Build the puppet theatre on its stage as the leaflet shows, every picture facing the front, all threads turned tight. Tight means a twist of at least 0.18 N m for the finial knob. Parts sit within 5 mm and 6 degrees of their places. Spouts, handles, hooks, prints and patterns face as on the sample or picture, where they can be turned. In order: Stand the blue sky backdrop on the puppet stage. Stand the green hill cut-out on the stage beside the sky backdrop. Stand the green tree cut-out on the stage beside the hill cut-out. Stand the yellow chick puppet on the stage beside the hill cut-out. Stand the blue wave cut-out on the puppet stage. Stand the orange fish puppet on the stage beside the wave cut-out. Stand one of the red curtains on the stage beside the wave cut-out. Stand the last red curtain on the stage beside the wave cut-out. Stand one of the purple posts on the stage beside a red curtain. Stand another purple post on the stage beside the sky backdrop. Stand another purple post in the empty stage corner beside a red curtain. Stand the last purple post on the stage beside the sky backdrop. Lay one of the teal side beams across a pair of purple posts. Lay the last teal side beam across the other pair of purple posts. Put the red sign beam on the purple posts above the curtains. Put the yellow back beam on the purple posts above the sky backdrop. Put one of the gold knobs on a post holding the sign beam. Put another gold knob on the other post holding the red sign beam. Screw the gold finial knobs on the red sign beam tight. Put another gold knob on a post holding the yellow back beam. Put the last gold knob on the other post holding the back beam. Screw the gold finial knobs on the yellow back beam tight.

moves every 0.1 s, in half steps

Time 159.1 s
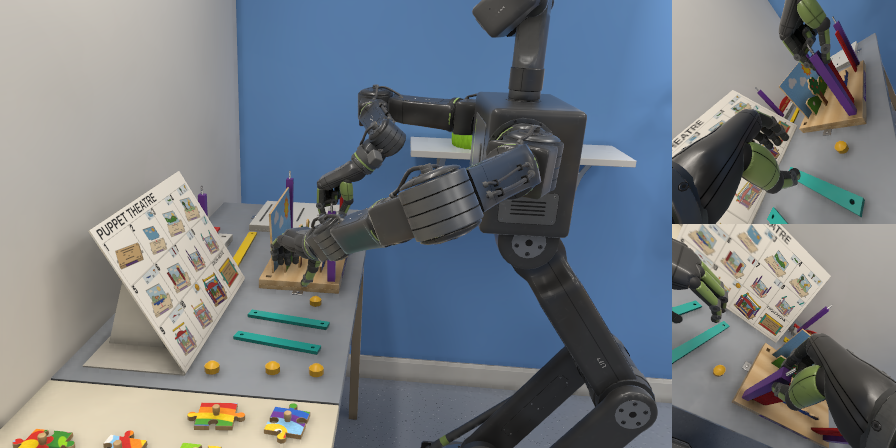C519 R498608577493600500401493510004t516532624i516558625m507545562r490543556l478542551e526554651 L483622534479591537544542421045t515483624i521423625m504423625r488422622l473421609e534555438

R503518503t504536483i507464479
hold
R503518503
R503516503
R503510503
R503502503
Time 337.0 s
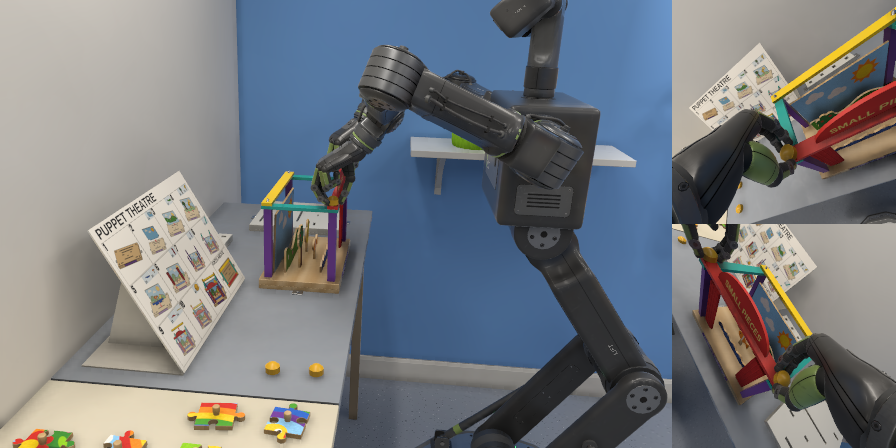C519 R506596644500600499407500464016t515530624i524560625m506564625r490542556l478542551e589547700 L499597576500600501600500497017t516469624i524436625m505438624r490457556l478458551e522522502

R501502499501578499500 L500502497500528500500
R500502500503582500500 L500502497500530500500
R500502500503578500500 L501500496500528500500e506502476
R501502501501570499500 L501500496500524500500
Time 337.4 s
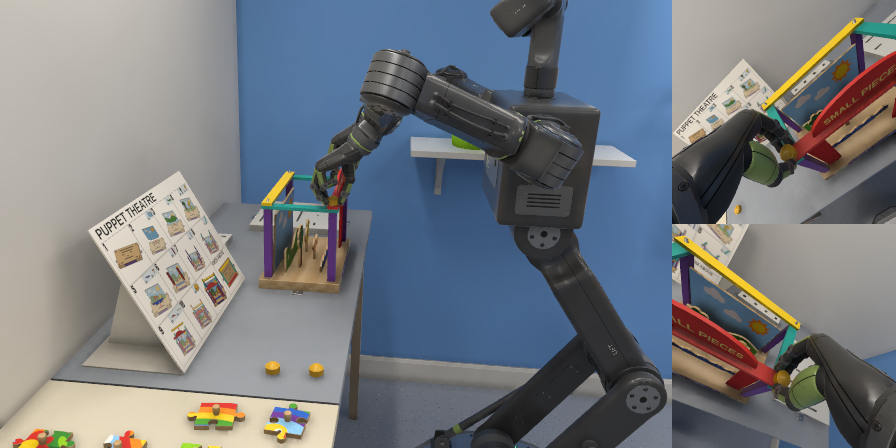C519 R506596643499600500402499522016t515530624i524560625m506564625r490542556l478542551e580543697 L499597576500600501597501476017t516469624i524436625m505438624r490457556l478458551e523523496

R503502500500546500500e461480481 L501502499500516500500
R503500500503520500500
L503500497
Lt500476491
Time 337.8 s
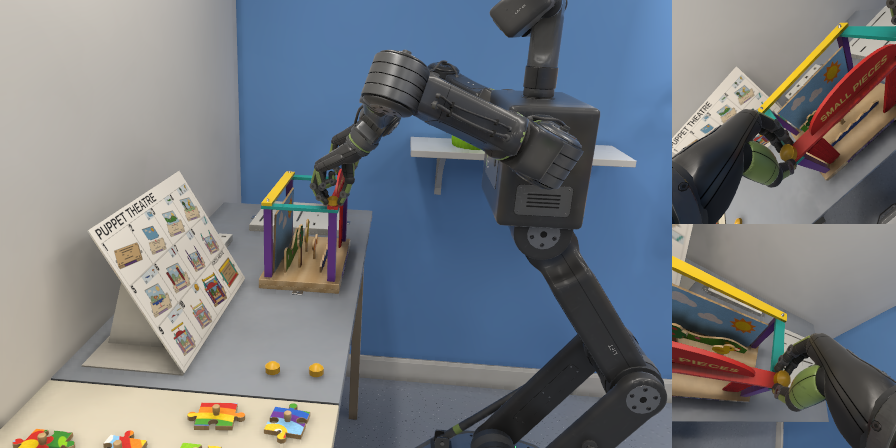C519 R506596643499600500409499542016t514530624i524560625m506564625r490542556l478542551e575540695 L499597576500600501595501468017t515469624i524436625m505438624r490457556l478458551e524524495

hold
R501502501500516500500 L500502497499528499500
R501502501500538500500 L500502497499568499500
R503500500501536499500 L500500494501564499500e511516451
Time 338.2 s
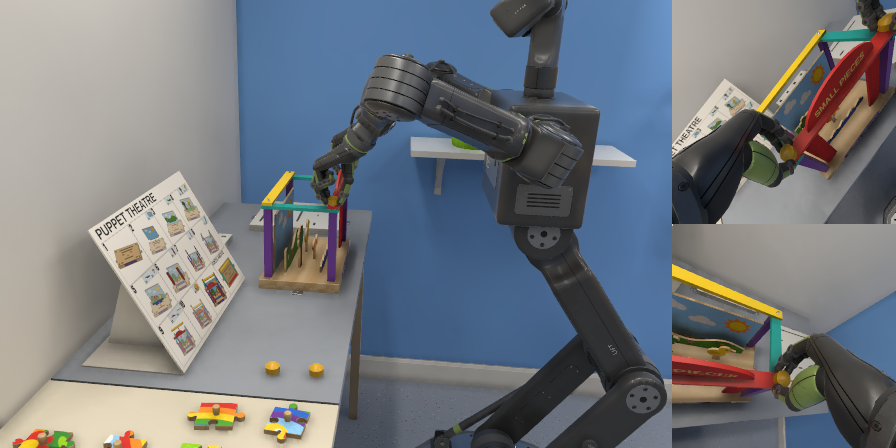C519 R506596643498600500415499553016t514530624i524560625m506564625r490542556l478542551e572539693 L499597576500600500584500446017t515469624i524437625m505438624r490457556l478458551e524526489

R501500499501518499500 L500500494503530500500
Lt500476491i497515495m501509497
hold
hold
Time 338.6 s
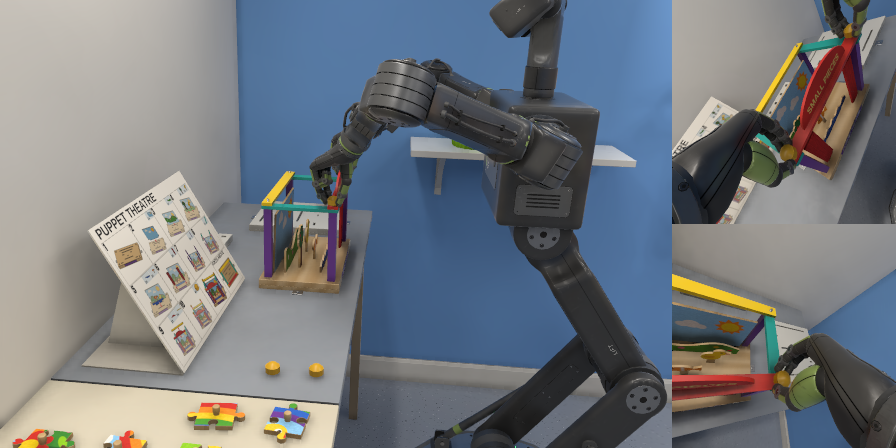C519 R506596643499600500420499559016t514530624i524560625m506564625r490542556l478542551e570538692 L499597576500600501576500435017t515469624i523436625m507438625r490457556l478458551e525526486

hold
L501502499499522499500
L501502499499546499500
L500502497500558500500
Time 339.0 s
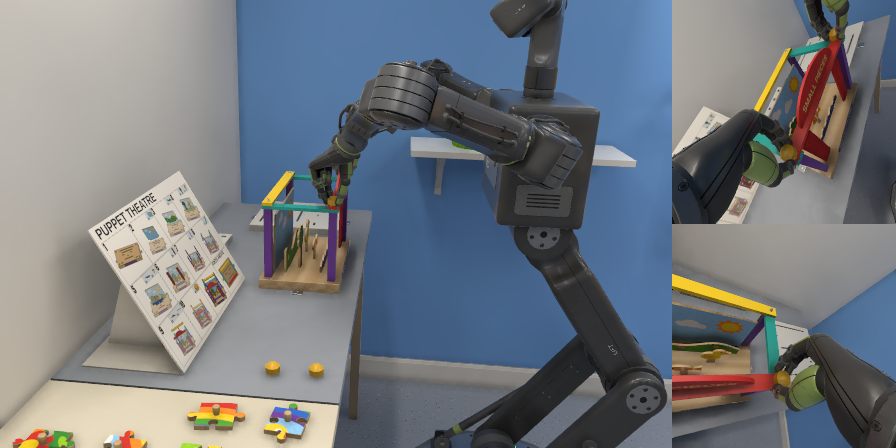C519 R506596643499600500420499559016t514530624i524560625m506564625r490542556l478542551e569538692 L499597576501600500564500424017t515469624i523436625m507438625r490457556l478458551e526528484

L500502497500564500500
L501500499500544500500
L501500499500518500500
L501500499500504500500
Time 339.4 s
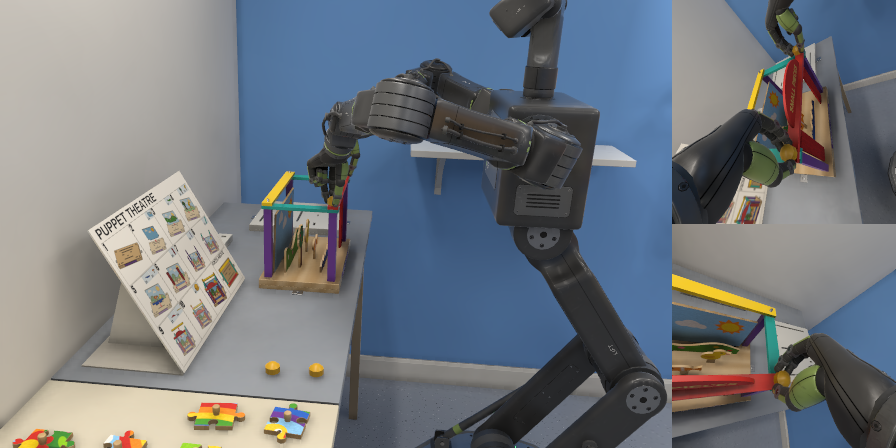C519 R506596643499600500420499559016t514530624i524560625m506564625r490542556l478542551e569538692 L499597576500600500538500407017t515469624i523436625m507438625r490457556l478458551e525532481

hold
L503502497500502500500
L503502497500518500500
L501500499499540499500
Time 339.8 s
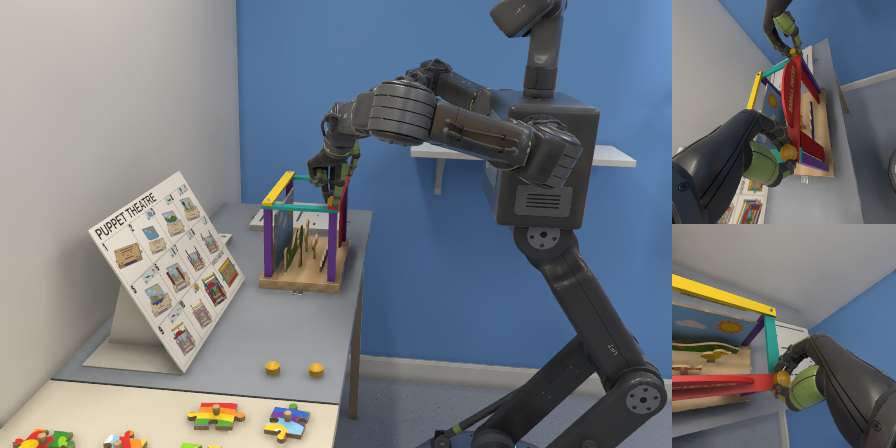C519 R506596643499600500420499559016t514530624i524560625m506564625r490542556l478542551e569538692 L499597576500600501532501405017t515469624i523436625m507438625r490457556l478458551e525534481

L500502497499558499500e484544510
L501502499500568500500
L501500499500550500500
hold
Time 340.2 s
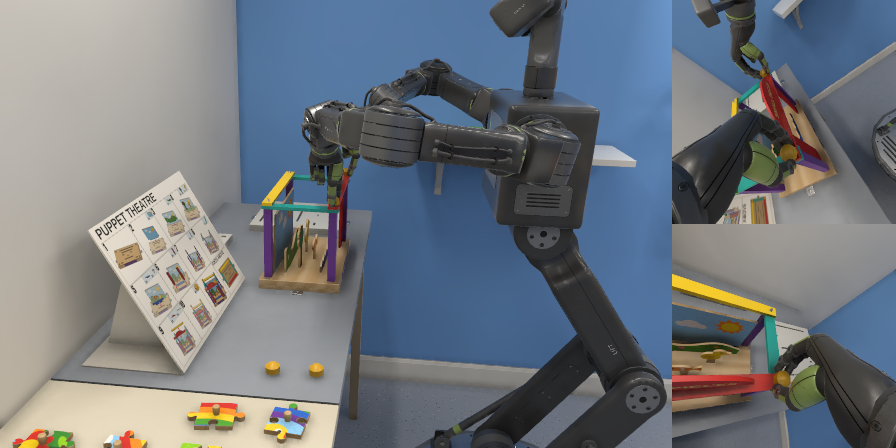C519 R506596643499600500420499559016t514530624i524560625m506564625r490542556l478542551e569538692 L499597576501600500492500400017t515469624i523436625m507438625r490457556l478458551e522543483

L503500497500506500500
hold
hold
R503500503t505521492i498492497m500488495r500501500 L503500497499496499500t499480493i499513496m499508497
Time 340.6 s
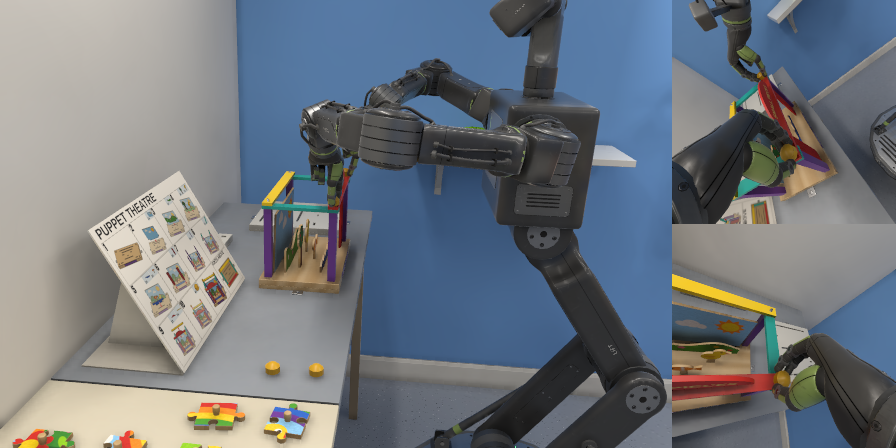C519 R506596643499600500420499559016t514530624i524560625m506564625r490542556l478542551e569538692 L499597576501600500490501401017t515469624i523436625m507438625r490457556l478458551e522543483

R504500501500496500500t502509498i499497499m500495498 L503498497499492499500t500491498i500506499m500503499
R504498501500494500500t500499500i500501500m500501500r500499500 L503498497500490500500t500501500i500499500m500499500
R504498501501492499500t499497500i500503500m499503500r500499500 L503498497499486501500t500503500i499497500m501497500
R504500501501488499500t500496500i500504500m500505500 L503498497499474501500t500504500i499496500m500496500
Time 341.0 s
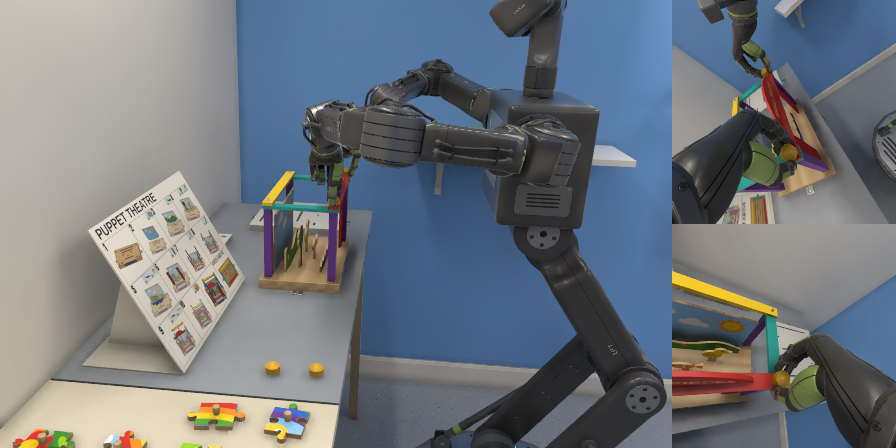C519 R506596644499600501417499556021t515528624i525562625m506566625r490542556l478542550e571539693 L499597576501600500498500400022t515471624i523434626m507435625r490457556l478458551e522542482

R503498500500480500500t500492500i500511500m500509500r500500503l500499503 L501498499500462500500t500509500i500492500m500491500r500502504l500501503e511466494
R503498500500472500500i500512500m500506500r500499503 L503498500500450500500t500507501i500492500m499491500r500501504
R503496500500468500500t500496500i499508500m500503500r500499507l501498506 L506496500500440500500m499495500r500502507l501502506
R501496499499468501500i499502500l500499503 L504496501500436500500i500496500l500501503
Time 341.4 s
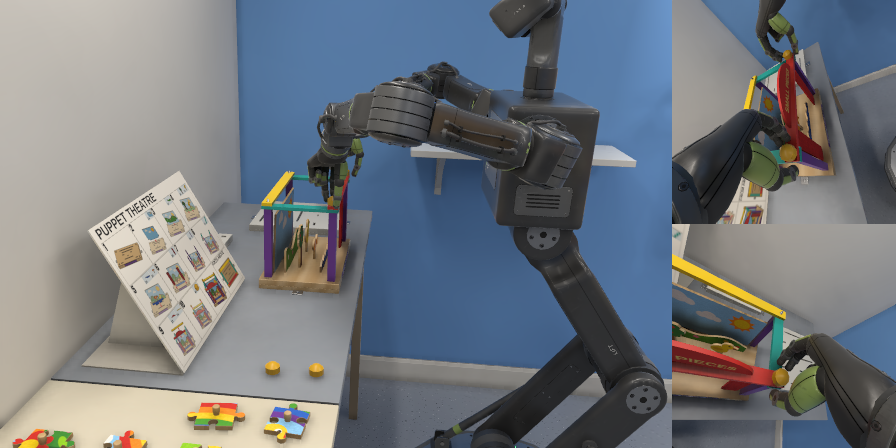C519 R507596644500600501408500539038t515521624i524574625m506573625r490541560l478540554e576541696 L499597576501600500534500406038t515479625i523425626m506426625r490459560l478460555e525532481

R503498497499466501500i499499500l501498503 L503496500500436500500i501501500r500500503l500500503e504470514
R501498499500466500500r500500502l501499503 L501496499501436501500r500500502l500500502
R501496499500470500500r500500502 L501496499501438501500i500503500r500500502
R501496499500476500500r500500502 L501496499501452501500
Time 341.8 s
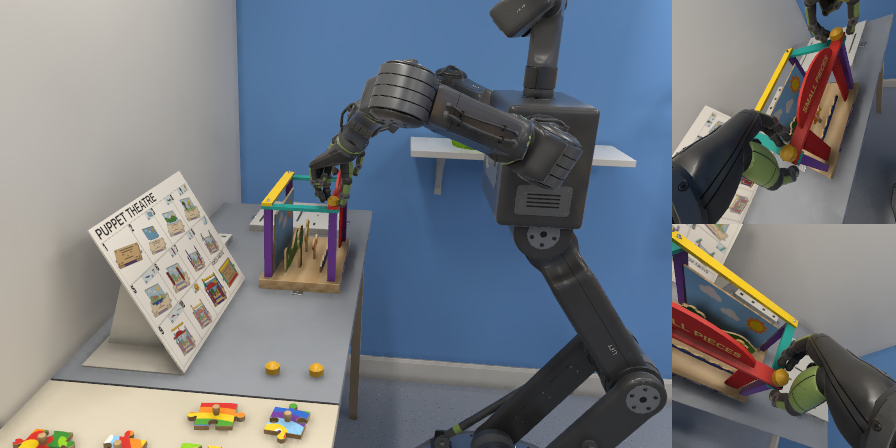C519 R507596644500600500401500515037t515521624i523573625m506573625r490540565l479539558e582544698 L499596576500600500573500432038t515479625i524426626m506427625r490459564l478460558e526526485

Rl500500501 L503498500501478499500r500500502l501500501
L501498499501494499500
hold
Ll500501501
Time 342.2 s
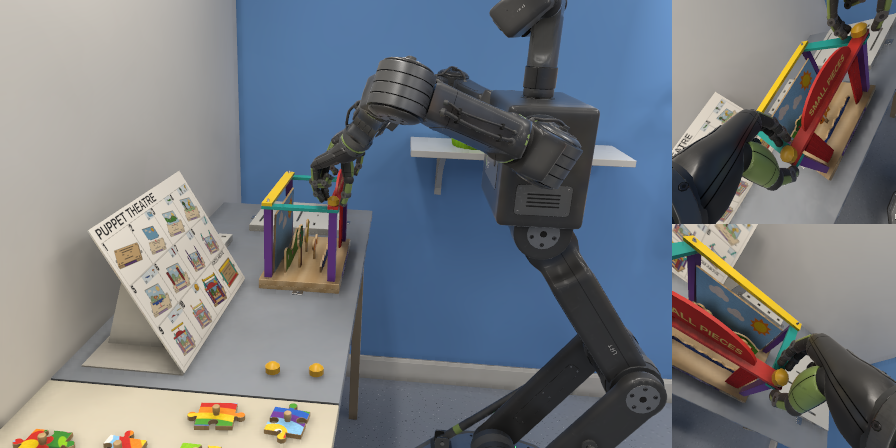C519 R506596644500600500401500510037t515521624i523573625m506573625r490540566l479539559e583544699 L499596576500600501580500440037t515479625i523427626m506427625r490459566l479460559e525526487

R503498497500498500500t500510500i500490500m501490500 L503500497500498500500t500488500i500511500m500511500
R503496497500494500500t500511500i500489500m501489500 L503500500500494500500t500487500i500512500m500512500
R500496497500494500500t500511500i500489500m500489500 L501500501500494500500t500494500i500506500m500508500
Rt501502499i500501499m499500499 Lt501492498i500503499m500502499r500500499l501500499
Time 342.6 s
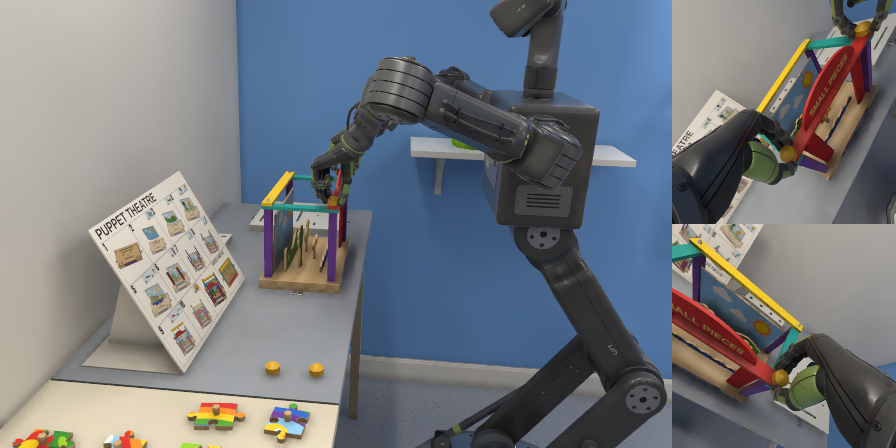C519 R506596644500600500400500507020t515529624i524563625m507565626r490540566l479539559e584544699 L499596576500600501582500442021t514472625i524436626m506436626r490459566l478461560e525525488

Rt501511496i499498498m499496497r500500498l500501498 Lt502481493i499507497m500505496r500500497l501500498
Rt502521492i499494497m499492495r500500497l501500497 Lt504472489i498511496m500509495l501500497
Rt502522492i499491497m500490495l501500497 Li498511496m500510496r500500497
R501496499500508503500t502519494i499491498m500488496r500500497l501501497 L501498499500508500500t503474490i498513496m499512496r500500497l501500497
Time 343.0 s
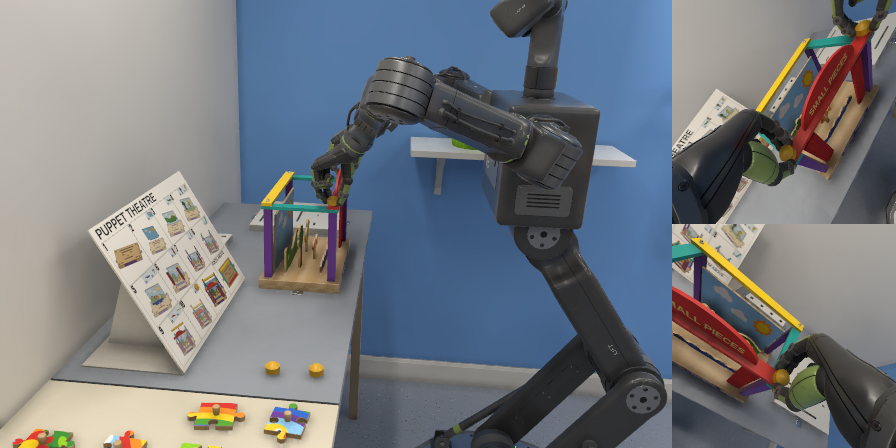C519 R506596644500600500400500507018t515531623i523563624m506565624r490540563l479539557e584544699 L500597576501600501582500442018t515469624i523437625m506436624r490460563l479461557e525526488

R501498499500528500500t501513496i499494499m500491497r500500497l500500498e480486493 L500498497500528500500r500500497
R500498497500546500500t502514496l500500498 L500500497500546500500r500500497l501499498
R499500499500556500500t503517494i499494498m500489496r500500497l500500498 L500502497500556500500t501474490r500500497l500500498
R500500500500548500500t505520494i499493498m499488496l500501498 L501502499501548501500
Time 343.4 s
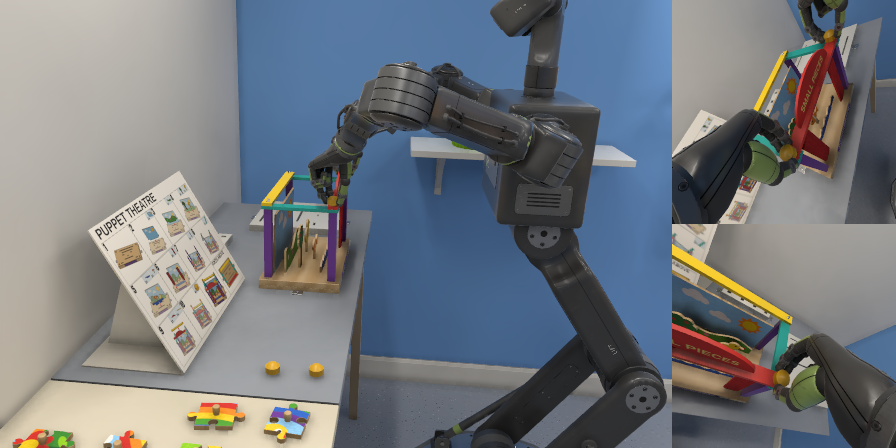C519 R506596644499600500407499536018t512531623i523562624m506566625r490540560l479539554e577541696 L499597576501600500561500421018t519469624i523436626m505438624r490460560l479461554e525528483

R501500499501526499500t506523492i499492498m499487495r500501497l500501498 L503500500501526501500t497474490m501508496r500499497l500500498
hold
R501500501500502500500l500501499
Rt507523492i498493497r499501499l500501499 Lt496474490i498515495m500507497r499499499l500499499
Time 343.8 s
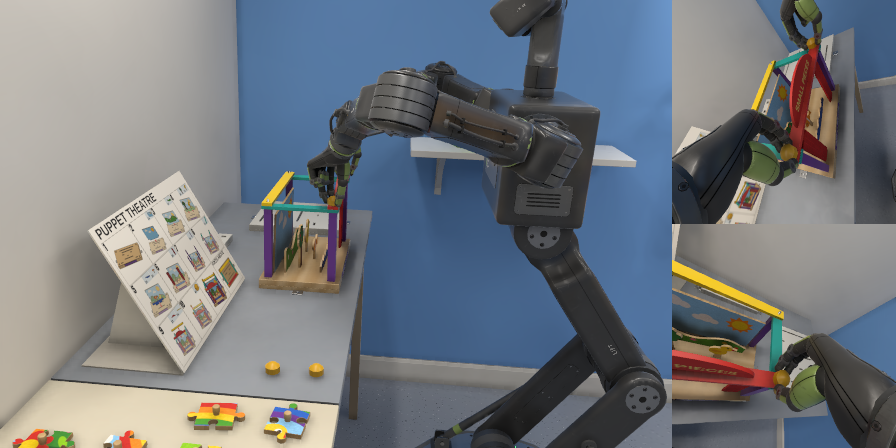C519 R506596644499600500411499546017t512531623i524561624m506565625r490541557l479541552e574540695 L499597576500600501552501415017t518469624i523436626m506439624r490459557l479461552e526530482

hold
R503500500500508500500 L503500500499510499500
R503500500500528500500t508523492r500501499e475486486 L503502500499528499500t497474490r500499499l500499499
R501500501500532500500 L503500500500534500500
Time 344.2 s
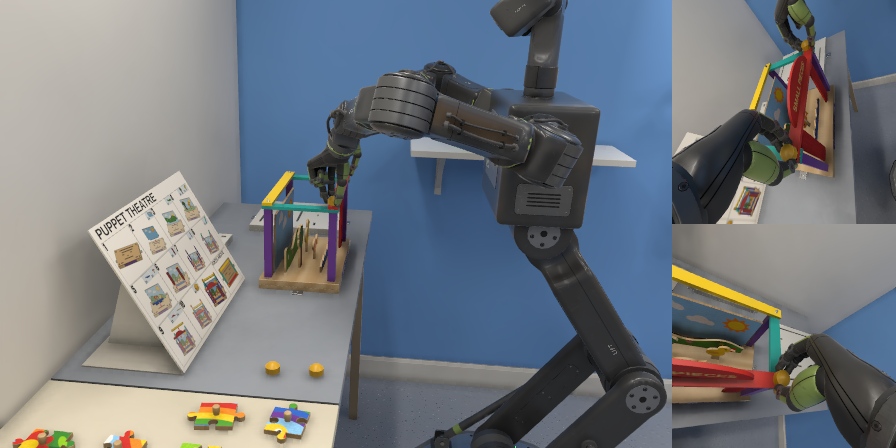C519 R506596643499600500416499554017t511531623i524561624m506565625r490542557l478541551e571539693 L499597576501600500544500410017t517469624i523436626m506439624r490458557l478459551e525531482

R500500500500518500500
Rt510523492 L503500500500506500500
R504500501500502500500 L504500501
hold
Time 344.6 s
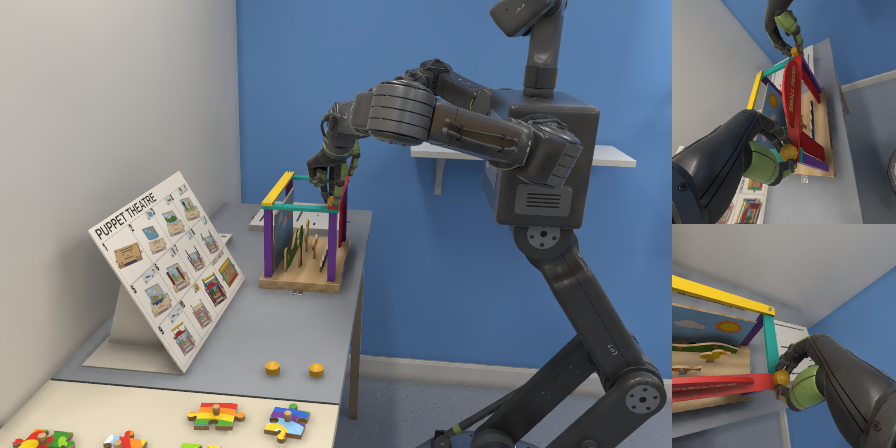C519 R506596643499600500421499561017t512531623i524561624m506565625r490543556l478541551e569538692 L499597576501600501536500407017t516469624i523436626m506439624r490458556l478459551e525533481

Lt497475490i499515495r500499500l500499500
R500500500500510500500 L503500500500506500500
R500500500500528500500 L503500500500518500500
R500500500500532500500 L503500500500520500500
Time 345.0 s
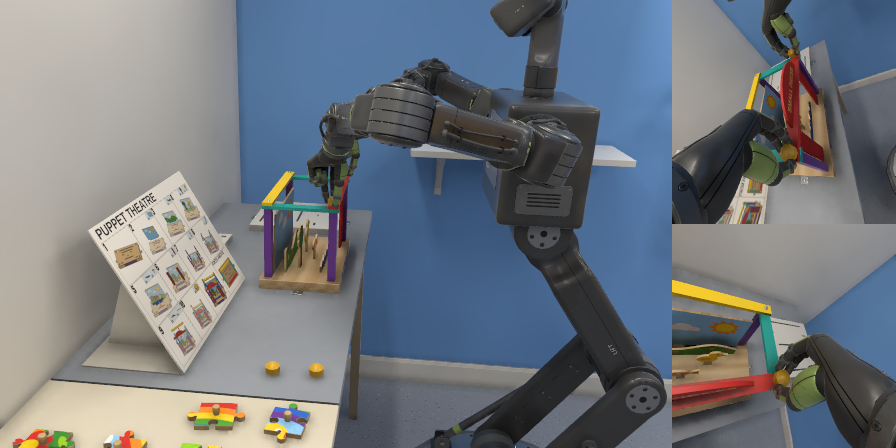C519 R506596643499600500427499568017t512531623i524561624m506565625r490543556l478541551e567538690 L499597576501600501531500405017t515469624i524436626m506439624r490457556l478458551e525534481

R500500500501518499500t510523492i498492498
hold
R503500503500502500500t513523491i498492497
hold
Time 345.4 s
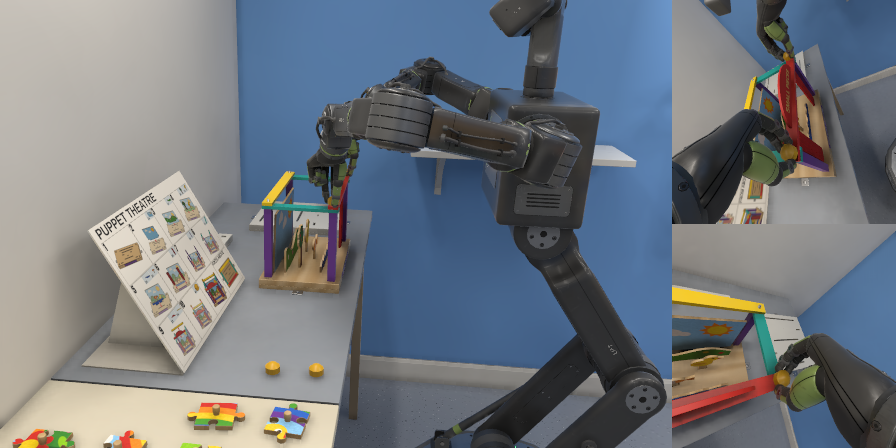C519 R506596643500600501432499574017t511531623i524561624m506565625r490543556l478541551e565537689 L499597576501600501527501404017t516469624i524435626m506439624r490457556l478458551e524536480

R501500501
R501500501500506500500 L503500500499508501500
R501500501500518500500 L504500501499518501500
R501500501500520500500 L504500501499520499500e495512506
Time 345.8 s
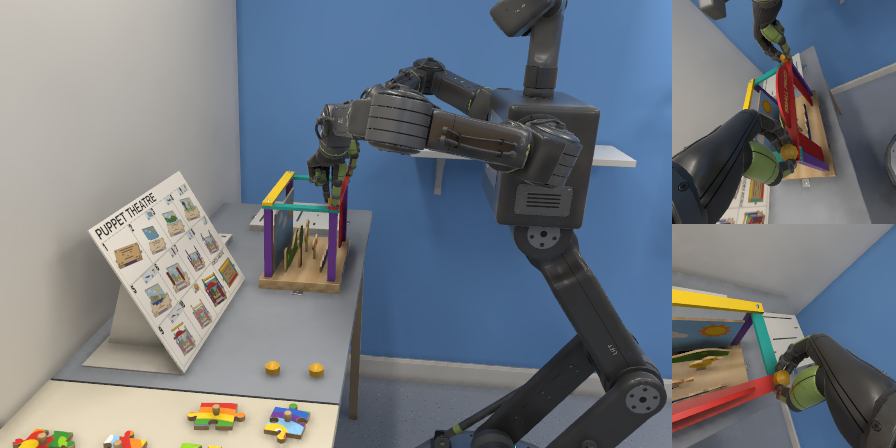C519 R506596643500600500436499577017t511531623i524561624m506565625r490543556l478541551e563537688 L499597576500600501521500402017t516469624i524435626m506439624r490457556l478458551e524537481

R500500503500512500500e491494492 L504500501499514499500t496475491m500505498
Rt514524491 L504500501
R501500501 L504500501500502500500
hold
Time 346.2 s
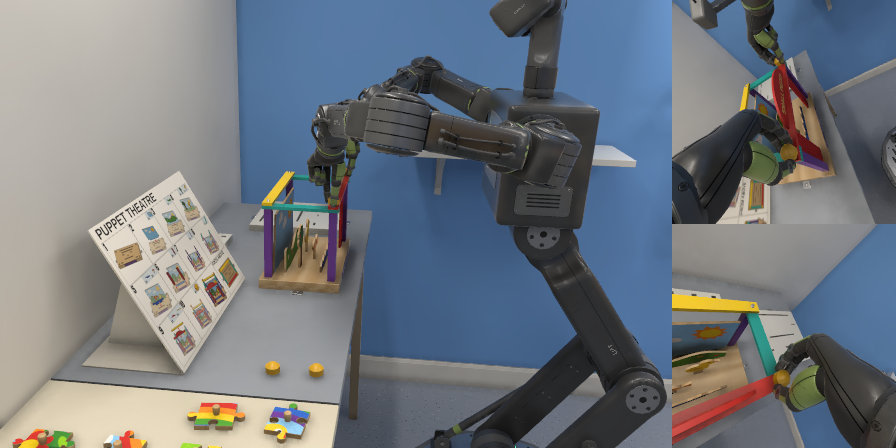C519 R506596644500600501440499580017t514531623i524561624m506565625r490543556l478541551e562536687 L499597576501600500516500401017t514468624i524435625m506438624r490457556l478458551e524537481

R501500501500502500500 L503500500500506500500
L503500500500518500500t499476491
L504500501500520500500
L503500503500512500500
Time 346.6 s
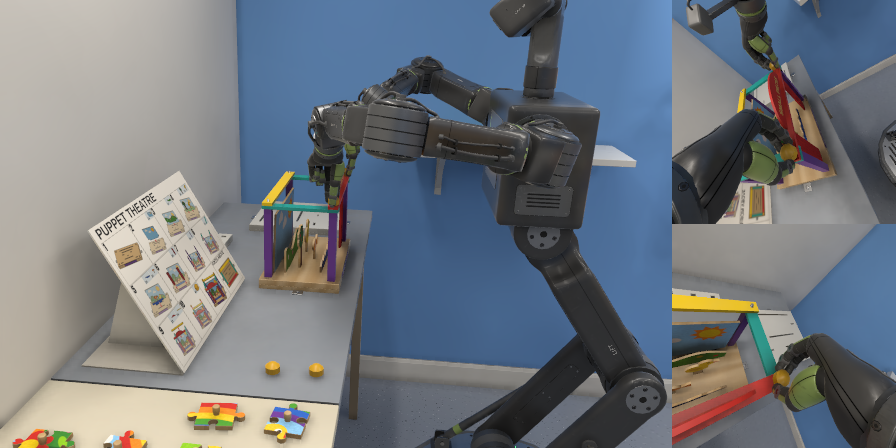C519 R506596644500600501440499580017t515531623i524561624m506564625r490543556l478541551e562536687 L499597576501600501507501400017t513468624i524435625m506438624r490457556l478458551e523540481

hold
L504500501
Lt500477491
L504500501499506501500
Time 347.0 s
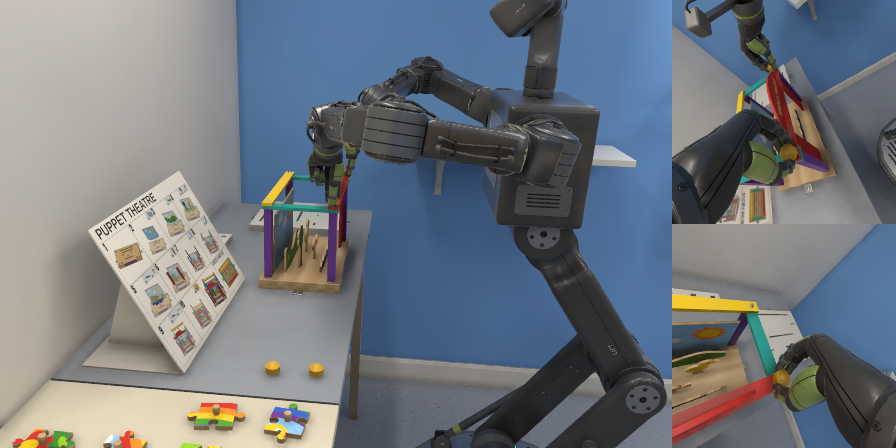C519 R506596644500600501440499580017t515531623i524561624m506564625r490543556l478541551e562536687 L499597576501600501505501400017t513468624i524435625m506438624r490457556l478458551e523540481

L504500501497518500500
L504500501499520499500
L503500500500512500500
Lt500476491i498516495
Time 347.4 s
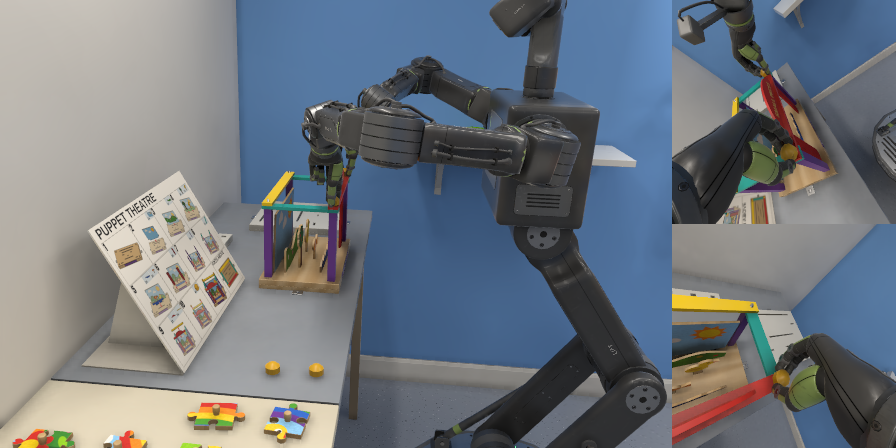C519 R506596644500600500440499580017t515531623i524561624m506564625r490543556l478541551e562536687 L499597576501600500495500400017t514468624i524435626m506439624r490457556l478458551e522542483

L504500501
hold
R501500499500492500500 L504500501500492500500
R501500499500474500500 L504502501500474500500
R501500499499460501500 L506502500499460499500e511464494
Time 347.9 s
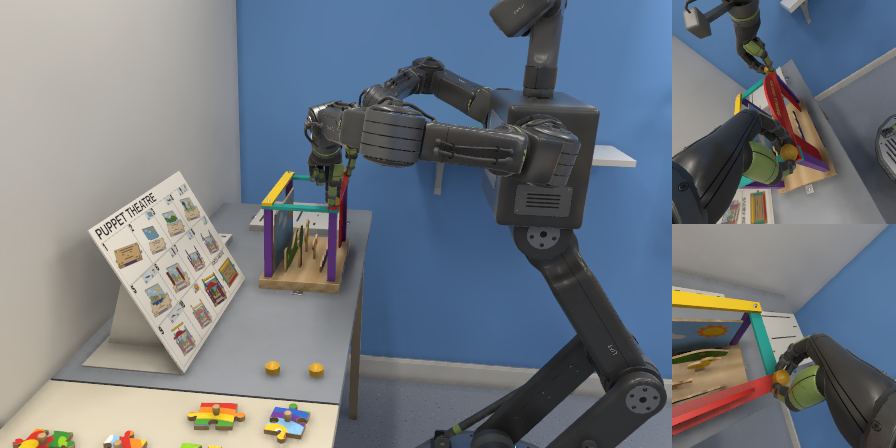C519 R506596644500600501433499575017t517531623i524562624m505564625r490543556l478541551e564537689 L499597576501600500505500400016t513469624i525436625m506439624r490457556l478458551e523541482

R501500499499454501500t507523491i498490496 L506502500499456499500
R500500497500462500500 L503500500500464500500t504477491i497514495
R498500496500480500500t502522492m500490496 L501500499500480500500
L501500499500494500500t508477492
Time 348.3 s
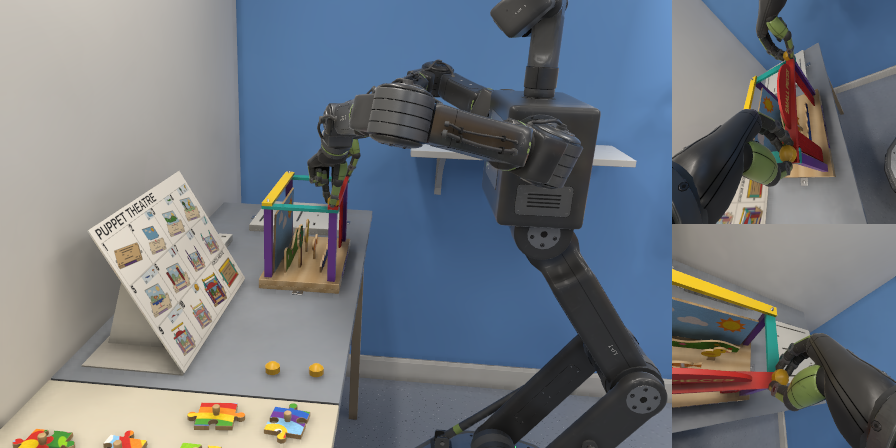C519 R506596644500600500417500556016t521531623i523562624m505563624r490543556l478541551e571539693 L499597576501600500529500404016t508468623i524438625m506437625r490457556l478458551e525534481

R500498494t499522492i498489497
L501500499t510476491m500508497
Rt500513496i499494498m501495498 L501500499500498500500t505486496i498507498m500504499
R501500496499494501500t501501500i500499500m500499500 L501500499500494500500t500499500i500501500m500501500
R501500496499492501500t501498500i500502500m500502500 L501500499500492500500t500502500i500498500m500498500
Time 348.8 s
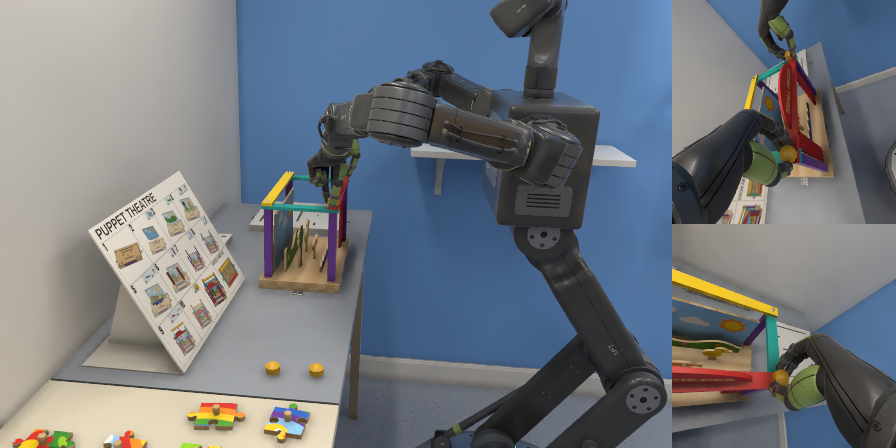C519 R506596644500600500416500555018t520530624i523563624m505563624r490543556l478541551e571540693 L499597576501600500531500405017t508470624i524438625m506437625r490457556l478458551e525534481

Rt501496500i500504500m499504500 Lt500503500i500496500m500496500
Rt499491500i501510500m500509500r500499502l500499501 Lt502509500i500490500m500490500r500501502l500501501
Rt497491501i501510501m501511501r500499504l500499503 Lt505512500i500486500m500489500r500502503l500502504
Rt496494501i501506501 Lt505508500i499486500m500493500r500504505l501503504
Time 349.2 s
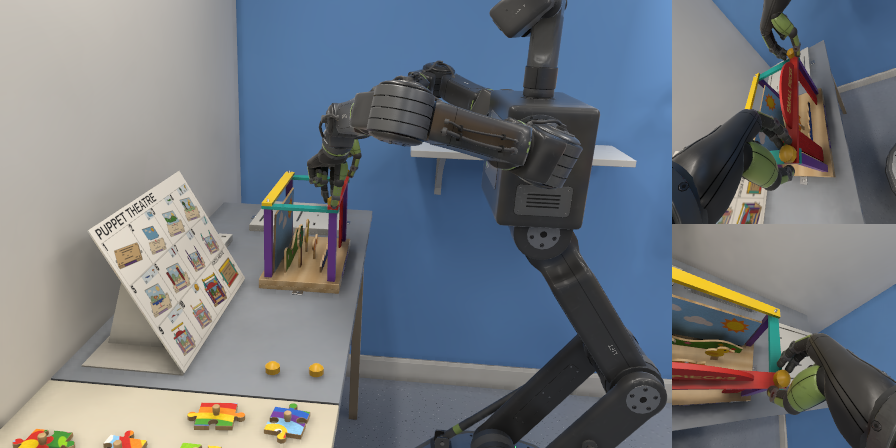C519 R506597643499600500415500553035t520522624i524572624m505572625r490542558l478540552e572540693 L499597576501600500533500405034t510478624i524430625m506428625r490458558l478459552e525533481

R501496499t496497501m501503501r500499506l501499505 Lt504503500i499489500r500501506l501501505
Rt497498500i500501500 L501492499r500500504
Rr500499505l500500503 L501478499t502499501r500499503l500500503
Rr500500502l500500502 L502462491501498501500i500503501r500500502
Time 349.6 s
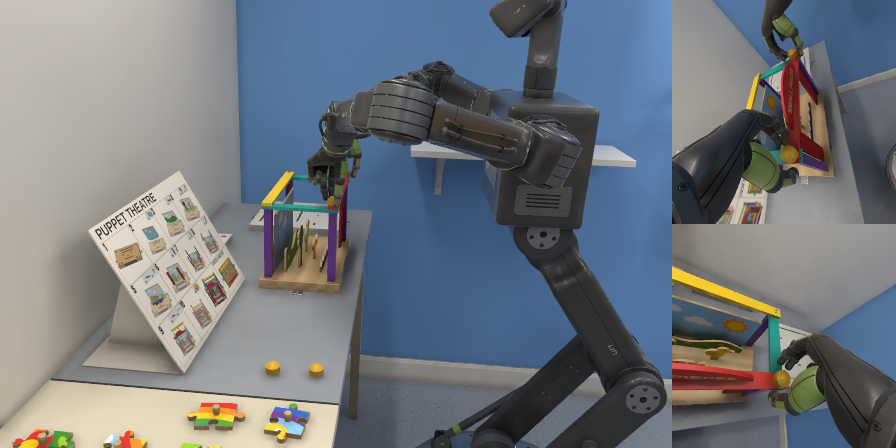C519 R506597644499600500415500553041t515519625i524574625m506575626r490540564l479540557e572540693 L499595576501600500533500405044t514481624i523420625m506425625r490459563l478460557e525532481

Rr500500502l500500502 L506450478504492504500i500505501r500500502l500500502e521474476
Ri500501501 L508448461507484507500i500505501
L508460443512476508500i500503500r500500501l501500501
L509472433513472509500
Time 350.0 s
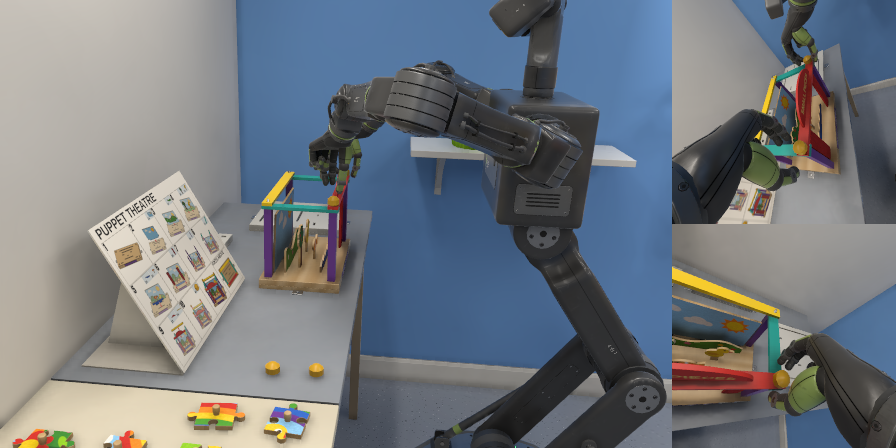C519 R506596644499600500415500553042t515518624i524575626m506575626r490540566l478540559e572540694 L500585569496600506543507410041t515480625i523425626m506425625r490459565l478461559e532528471

L509474433515472510500
L509476436515472510500
L507476437513472509500
L506478444512476508500e553516448
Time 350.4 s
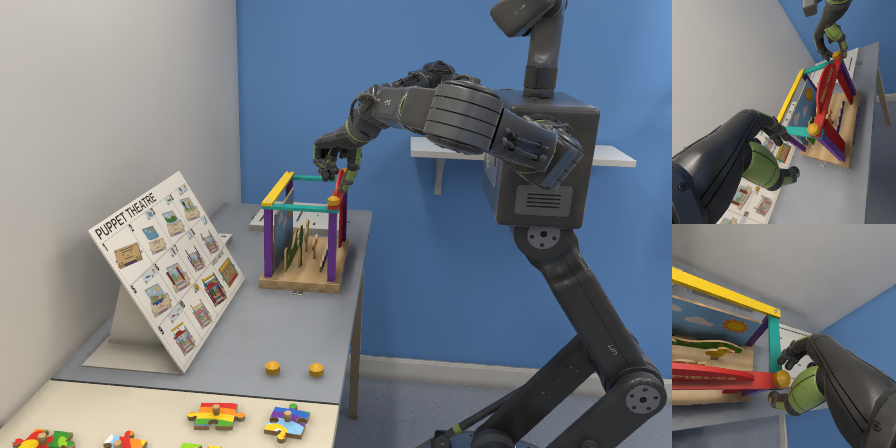C519 R506596643499600500415500553042t515518624i524575626m506575626r490540566l478540559e572540694 L501580555486598515561521423040t515481625i523425626m506425625r490459566l479461559e545531456

L507484458509482505500
R503490500 L506488476506488502500
R501476501 L504494490
R505464491500498500500e500478494 L501498499
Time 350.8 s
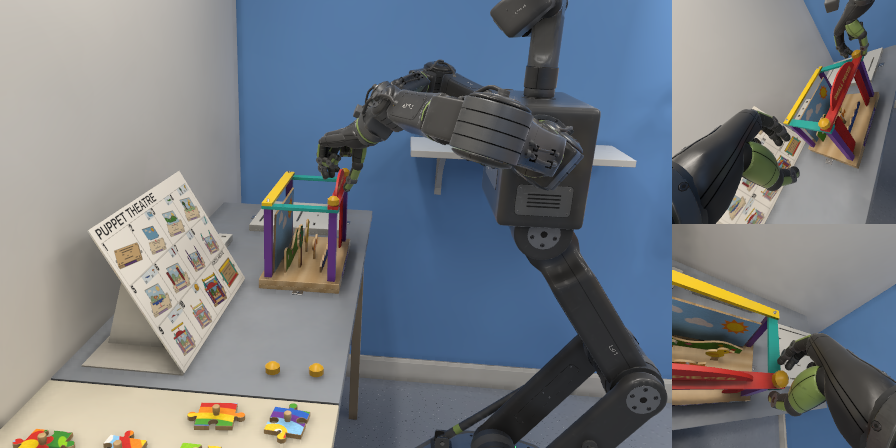C519 R506594643499600500415499553042t515518624i524575626m506575626r490540566l478540559e572539693 L502578549482597519567526431040t515481625i523425626m506425625r490459566l479461559e552533450

R515460471501496499500
R528466444501494499500
R540482418500490500500
R549494402500488500500
